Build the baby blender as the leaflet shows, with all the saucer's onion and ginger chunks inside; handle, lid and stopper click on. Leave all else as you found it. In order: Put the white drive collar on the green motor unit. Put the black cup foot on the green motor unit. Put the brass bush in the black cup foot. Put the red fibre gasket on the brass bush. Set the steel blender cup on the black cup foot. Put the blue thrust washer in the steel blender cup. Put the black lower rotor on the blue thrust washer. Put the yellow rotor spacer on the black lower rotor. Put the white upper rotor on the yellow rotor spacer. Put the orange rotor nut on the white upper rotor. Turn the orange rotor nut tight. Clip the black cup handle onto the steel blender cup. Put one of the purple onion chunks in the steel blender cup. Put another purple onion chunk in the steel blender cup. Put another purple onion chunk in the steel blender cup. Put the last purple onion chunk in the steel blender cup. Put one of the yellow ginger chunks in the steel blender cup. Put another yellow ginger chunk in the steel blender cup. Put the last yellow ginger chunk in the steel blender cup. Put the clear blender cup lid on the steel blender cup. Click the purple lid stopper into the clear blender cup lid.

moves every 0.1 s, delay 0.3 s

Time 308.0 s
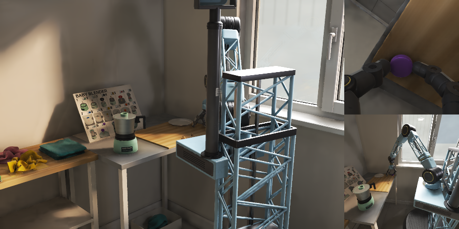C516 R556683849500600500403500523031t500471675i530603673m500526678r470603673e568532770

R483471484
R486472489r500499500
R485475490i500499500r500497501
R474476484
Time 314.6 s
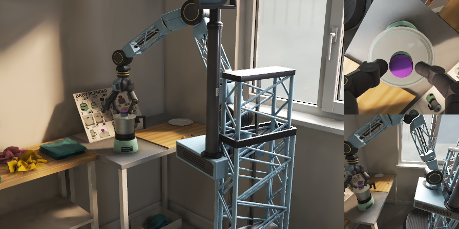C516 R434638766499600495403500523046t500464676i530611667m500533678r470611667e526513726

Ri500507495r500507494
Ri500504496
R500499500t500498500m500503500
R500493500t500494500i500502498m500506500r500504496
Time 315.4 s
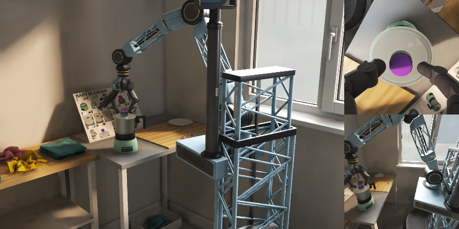C516 R434635766499600495403500523055t500460676i530625657m500538678r470621660e527512725

R519478488t500487500m500512500
R530471481502500499500t500487500m500512500
R537466477502500499500t500487500m500512500r500503497
R538466476502500499500t500489500m500510500
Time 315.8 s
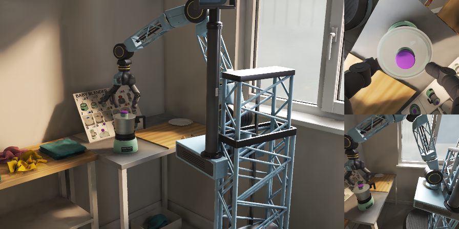C516 R440625762499600496403500523086t500445676i530625657m500554678r470622659e533509719

R535469479502500499500t500493500m500506500
R525478486
R515487491
R506495497
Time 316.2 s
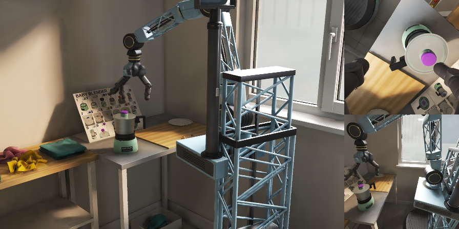C516 R455612753499600500403499523108t500433676i530625657m500565678r470622659e549502702

R502499499
R500500500500500500500
R500500500
hold
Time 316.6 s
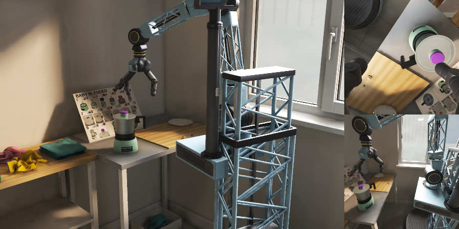C516 R457610751500600500403500523109t500433676i530625657m500565678r470622659e552501698

hold
hold
hold
hold
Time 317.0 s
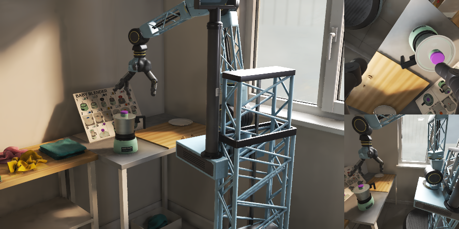C516 R457610751500600500403500523109t500433676i530625657m500565678r470622659e552501697

hold
hold
hold
hold
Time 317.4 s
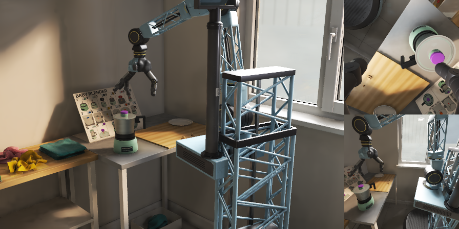C516 R457610751500600500403500523109t500433676i530625657m500565678r470622659e552501698

hold
hold
hold
hold
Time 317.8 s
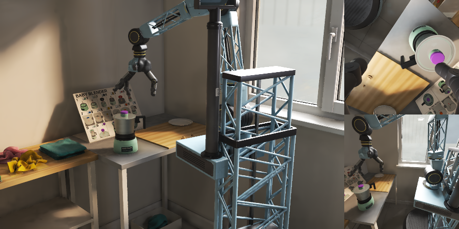C516 R457610751500600500403500523109t500433676i530625657m500565678r470622659e552501698

done
